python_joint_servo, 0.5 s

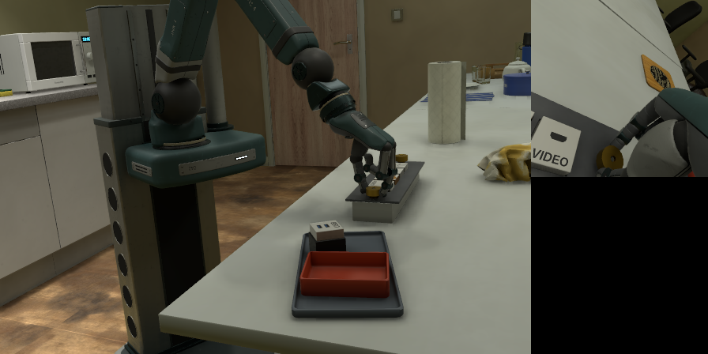R joints -10 21 117 5 0, 583 103 58, 0 0 -100, 99 16 0, 12, tips 15 27 124, 16 63 126, 6 43 64. Torso joints 470. Base. Camera 1216 -565 318, -80 55 -24, 58 81 -8
arm.servo_j([-0.166, 0.365, 2.049, 0.083, 0.005])
arm.gripper.move(0.012)
arm.move_thumb(0.015, 0.027, 0.124)
arm.move_index(0.016, 0.063, 0.126)
arm.move_middle(0.006, 0.043, 0.064)
torso.move(0.470)
base.move(0.000, 0.000, 0.000)

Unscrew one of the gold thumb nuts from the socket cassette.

arm.servo_j([-0.167, 0.363, 2.050, 0.085, 0.006])
arm.gripper.move(0.019)
arm.move_thumb(0.017, 0.022, 0.124)
arm.move_index(0.015, 0.068, 0.126)
arm.move_middle(0.006, 0.043, 0.068)
